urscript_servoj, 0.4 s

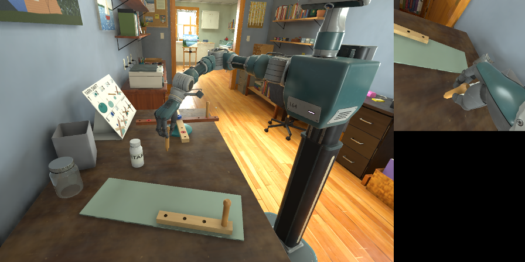R joints 98 74 -109 113 77 -39 15, 525 -239 937, 5 2 -100, 87 49 6, 10, tips 15 35 124, 24 59 125, 5 61 125, -11 43 56, -22 42 51. Torso joints 684. Base. Camera 712 452 1318, -37 -81 -46, -91 40 3
servoj([1.7053, 1.2855, -1.9031, 1.9684, 1.3452, -0.6831, 0.2649])
rq_move(229)
set_thumb([0.015, 0.035, 0.124])
set_index([0.024, 0.059, 0.125])
set_middle([0.005, 0.061, 0.125])
set_ring([-0.011, 0.043, 0.056])
set_little([-0.022, 0.042, 0.051])
set_torso([0.684])
set_base([0.000, 0.000, 0.0000])

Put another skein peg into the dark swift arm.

servoj([1.6890, 1.4192, -1.8473, 1.8152, 1.5641, -0.7131, -0.0401])
rq_move(255)
set_thumb([0.015, 0.047, 0.121])
set_index([0.023, 0.055, 0.123])
set_middle([0.006, 0.055, 0.122])
set_ring([-0.011, 0.043, 0.055])
set_base([0.000, 0.000, 0.0002])
